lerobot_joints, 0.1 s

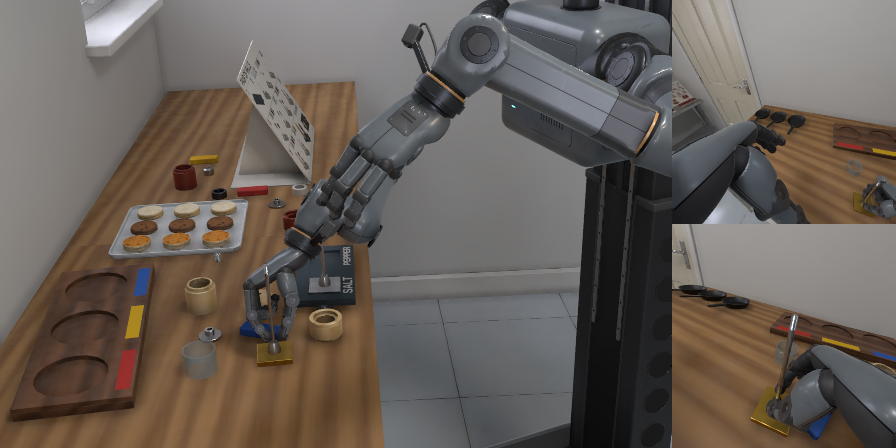R joints 48 9 -56 69 11 -57 93, 678 111 892, 11 44 -89, 97 -26 0, 3, tips 24 32 124, 25 58 123, 6 44 75, -13 40 67. L joints 30 77 -4 113 73 -78 68, 599 338 1205, 15 -43 -89, -91 -41 5, 96, tips 17 13 122, 29 -106 123, 6 -107 125, -18 -107 121. Torso joints 693. Base. Camera 973 1288 1610, -30 -86 -41, -93 35 -6
{"right_j1.pos": 48.4, "right_j2.pos": 9.2, "right_j3.pos": -56.2, "right_j4.pos": 68.7, "right_j5.pos": 11.4, "right_j6.pos": -57.1, "right_j7.pos": 92.7, "right_grip.pos": 3, "right_thumb_x.pos": 24.5, "right_thumb_y.pos": 31.9, "right_thumb_z.pos": 123.7, "right_index_x.pos": 24.6, "right_index_y.pos": 58.3, "right_index_z.pos": 123.0, "right_middle_x.pos": 5.6, "right_middle_y.pos": 43.7, "right_middle_z.pos": 75.1, "right_ring_x.pos": -13.1, "right_ring_y.pos": 40.1, "right_ring_z.pos": 66.6, "left_j1.pos": 29.7, "left_j2.pos": 77.5, "left_j3.pos": -3.6, "left_j4.pos": 113.2, "left_j5.pos": 72.9, "left_j6.pos": -78.3, "left_j7.pos": 67.6, "left_grip.pos": 100, "left_thumb_x.pos": 16.9, "left_thumb_y.pos": 12.7, "left_thumb_z.pos": 122.0, "left_index_x.pos": 29.1, "left_index_y.pos": -106.0, "left_index_z.pos": 123.5, "left_middle_x.pos": 5.6, "left_middle_y.pos": -106.9, "left_middle_z.pos": 124.6, "left_ring_x.pos": -18.0, "left_ring_y.pos": -107.0, "left_ring_z.pos": 121.0, "t1.pos": 692.9, "forward.pos": 0.0, "left.pos": 0.0, "turn_left.pos": 0.0}

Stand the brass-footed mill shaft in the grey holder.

{"right_j1.pos": 48.2, "right_j2.pos": 9.4, "right_j3.pos": -56.3, "right_j4.pos": 69.1, "right_j5.pos": 11.3, "right_j6.pos": -57.3, "right_j7.pos": 92.7, "right_grip.pos": 2, "right_thumb_x.pos": 24.3, "right_thumb_y.pos": 31.7, "right_thumb_z.pos": 123.7, "right_index_x.pos": 24.6, "right_index_y.pos": 55.3, "right_index_z.pos": 123.0, "right_middle_x.pos": 5.6, "right_middle_y.pos": 43.7, "right_middle_z.pos": 75.2, "right_ring_x.pos": -13.1, "right_ring_y.pos": 39.6, "right_ring_z.pos": 66.7, "left_j1.pos": 29.7, "left_j2.pos": 77.5, "left_j3.pos": -3.6, "left_j4.pos": 113.2, "left_j5.pos": 72.9, "left_j6.pos": -78.3, "left_j7.pos": 67.6, "left_grip.pos": 100, "left_thumb_x.pos": 16.8, "left_thumb_y.pos": 12.6, "left_thumb_z.pos": 122.0, "left_index_x.pos": 29.1, "left_index_y.pos": -106.0, "left_index_z.pos": 123.5, "left_middle_x.pos": 5.6, "left_middle_y.pos": -106.9, "left_middle_z.pos": 124.6, "left_ring_x.pos": -18.0, "left_ring_y.pos": -107.0, "left_ring_z.pos": 121.0, "t1.pos": 692.9, "forward.pos": 0.0, "left.pos": 0.0, "turn_left.pos": 0.0}
